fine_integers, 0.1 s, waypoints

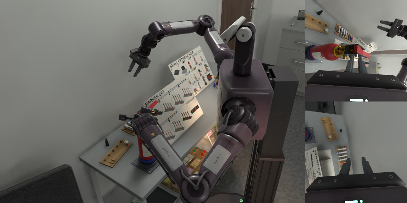R 593 -307 393, 51 2 -86, 74 -51 43, 34. L 466 30 338, 9 -89 -45, -27 -46 85, 13. Base. Camera 235 1041 1084, 16 -83 -54, -99 -14 -7
59280,-30741,39303,24408,13996,6859,3391,46624,2957,33830,20357,-2208,2661,1262,0,0,0

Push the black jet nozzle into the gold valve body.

59233,-30694,39339,24400,13997,6850,3391,46278,7448,34710,20381,-2172,2591,1262,-4,2,-1
